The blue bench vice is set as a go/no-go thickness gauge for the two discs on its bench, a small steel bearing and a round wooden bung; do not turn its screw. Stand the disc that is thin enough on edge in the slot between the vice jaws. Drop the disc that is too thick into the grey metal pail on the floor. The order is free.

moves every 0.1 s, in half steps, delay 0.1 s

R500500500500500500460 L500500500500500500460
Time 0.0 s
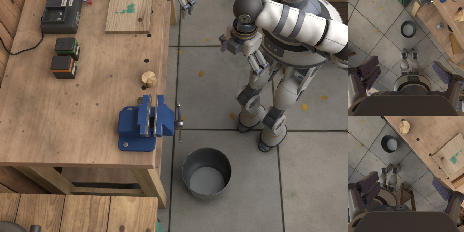C563 R479729466500600500433500574120e487703525 L527729406500600500433500574120e589693392

R491510490496496501460 L496502497504502503460
R477526478491488503460 L493506495511504506460
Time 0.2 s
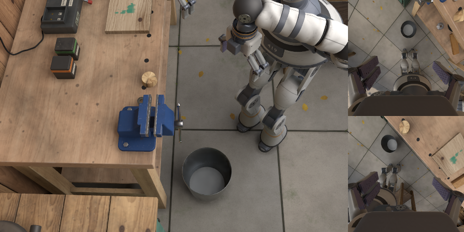C563 R479729466500600500433500574120e487703525 L526729406500600500433500574120e589693392

R462544463488480502500 L487510492520504512500
R452558449483476503460 L484512489528506515460
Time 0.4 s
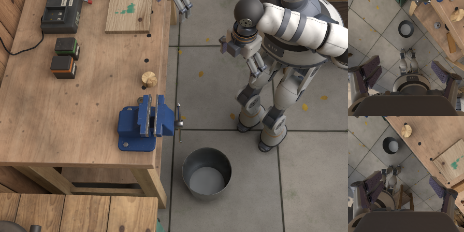C563 R476733463499600496429502570098e485704525 L525730405497600505434494575107e590694390

R446564444479472505475 L482514489530508517460
R444566444477470506500 L480514488530508517460
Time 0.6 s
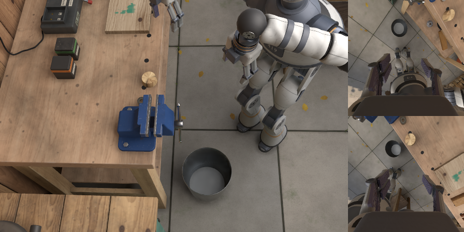C563 R470740457499599489422506562079e483708524 L524731404491598517437481575071e591696386

R444564446477472506500 L482512489530508517466
R444564444479472507500e469546491 L482514487530508517500
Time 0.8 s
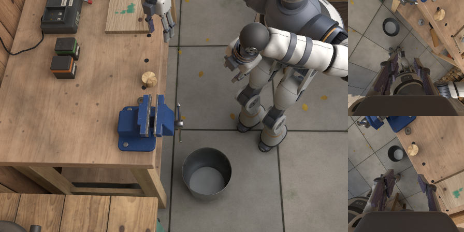C563 R464747451499598481415509553060e479712524 L521733403485595528441469575029e593700381

R445566442479472507500 L482514487530508517500
R444566444477472506500 L480514487530508517500
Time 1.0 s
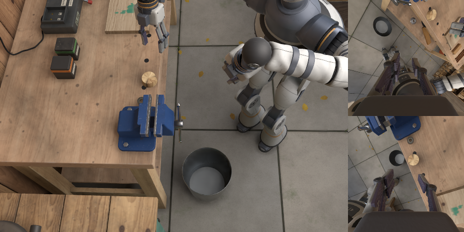C563 R458754444500597474410511542060e476716522 L519734402480590539446457572030e594704376

R444566446477470506500 L482512489530508515500
R442568444477470506500 L482512489530508515500e504552464
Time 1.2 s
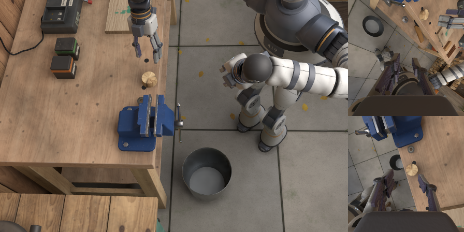C563 R453761439501594467406512532060e473721521 L517736400476584549451446568030e595708372

R447568440477472506500 L482514487530506517500
R457566442479474505500 L482514487530506517500
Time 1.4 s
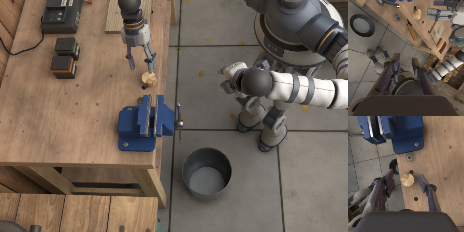C563 R446769432504591459403513520060e471725518 L515737399473576559456436563030e595713368

R472560451483480505500 L482512489530508517500
R488548462487488504500 L482512487530508517500
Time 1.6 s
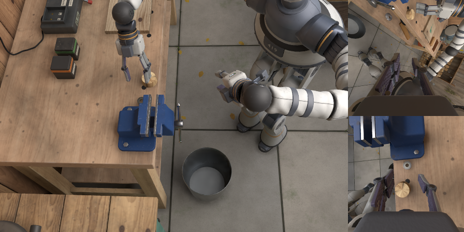C563 R442776426507588454401513510060e469730514 L513738398470567568462427557030e595718365

R496532473491492503500 L484512489528508515500
R501520482 L487508492522506512500
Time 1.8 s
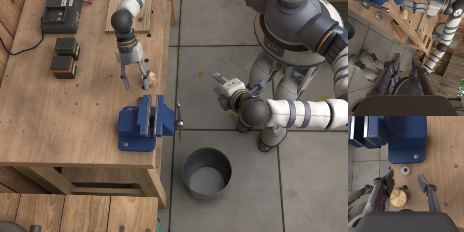C563 R442780423508587451401512505060e468733511 L511740396468558575469419549030e594724363

R500510490498498502500 L491506494513504508500
R499504496
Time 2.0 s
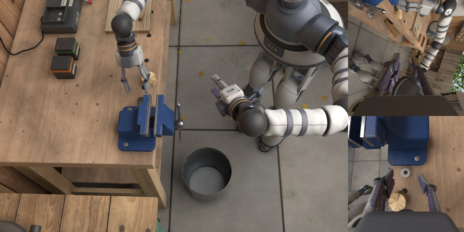C563 R442782421509586450401512504060e468734510 L510741395468551580473414544030e593728362

L500500500502500500500
hold
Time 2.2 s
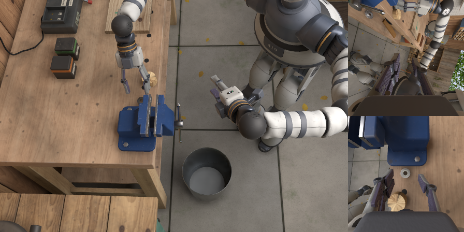C563 R442782421508586450401512503060e467735510 L510741395468549581474413543030e593729361

hold
R504520488500500500488
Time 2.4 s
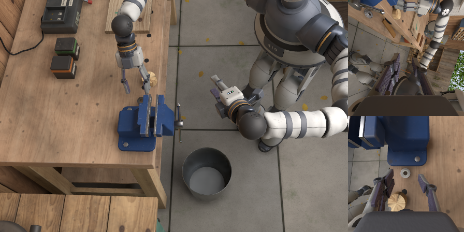C563 R442782421508586450401511503060e467735510 L510741395468549581474413542030e593729361

R508540479e494522485
R508546477
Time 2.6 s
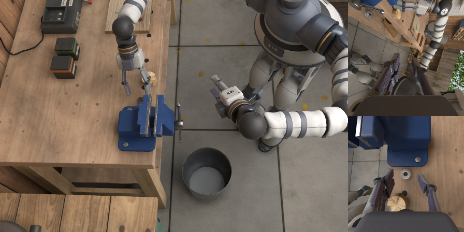C563 R442785419508586450401511503060e467735509 L510741395468549581474413542030e593729361

R506536479
R502518488
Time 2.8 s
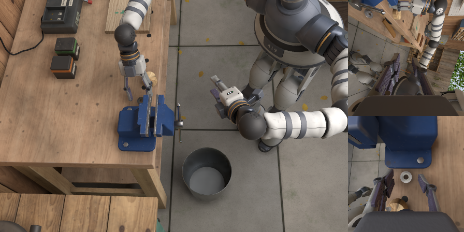C563 R443790417509586450401512503060e467738507 L510741395468549581474413542030e593729361

hold
hold
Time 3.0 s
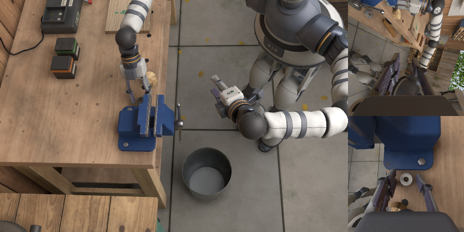C563 R443792416508586450401512503048e467739506 L510741395468549581474413542030e593729361

R500500500500502500460
R500500500500502500460
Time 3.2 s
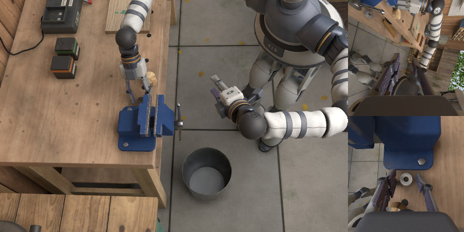C563 R443792416508586450401512503045e467739506 L510741395468549581474413542030e593729361

R500500500500500500463
hold
